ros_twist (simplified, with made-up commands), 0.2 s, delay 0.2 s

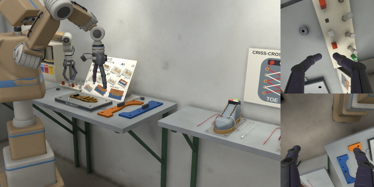R 327 -344 255, 0 0 -100, 0 100 0, 126, tips 0 -74 146, 0 74 147. L 399 501 93, 1 1 -100, 99 16 1, 26, tips 0 22 146, 0 -21 146. Base. Camera -139 -1639 593, 45 85 -28, 88 -47 0

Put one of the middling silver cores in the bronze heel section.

right_twist: {linear: {x: 0.000, y: 0.002, z: 0.001}, angular: {x: 0.00, y: 0.00, z: 0.00}}
right_gripper: {position: 0.126}
right_thumb: {thumb_x: 0.000, thumb_y: 0.000, thumb_z: 0.000}
right_index: {index_x: 0.000, index_y: 0.000, index_z: 0.000}
left_twist: {linear: {x: 0.007, y: 0.075, z: -0.090}, angular: {x: 0.01, y: 0.00, z: 0.34}}
left_gripper: {position: 0.026}
left_thumb: {thumb_x: 0.000, thumb_y: 0.000, thumb_z: 0.000}
left_index: {index_x: 0.000, index_y: 0.000, index_z: 0.000}
cmd_vel: {linear: {x: 0.000, y: 0.000}, angular: {z: 0.00}}
